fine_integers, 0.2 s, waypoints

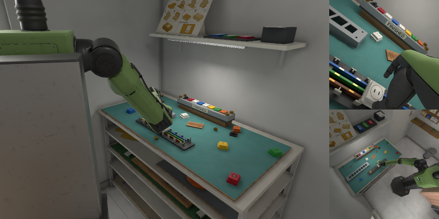R 479 -480 917, -3 -2 -100, 41 -91 1, 38, tips 15 10 124, 15 83 125, 7 44 74, -10 40 66. Base. Camera -607 -163 1483, 88 -26 -40, -28 -96 1
47865,-48024,91701,30609,6490,-518,3817,1511,1028,12431,1478,8322,12538,655,4370,7371,-984,3995,6622,0,0,0

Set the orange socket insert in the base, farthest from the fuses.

47851,-48026,91692,30620,6497,-513,3859,1516,995,12432,1550,8298,12540,656,4376,7356,-983,3995,6633,-642,-3,114
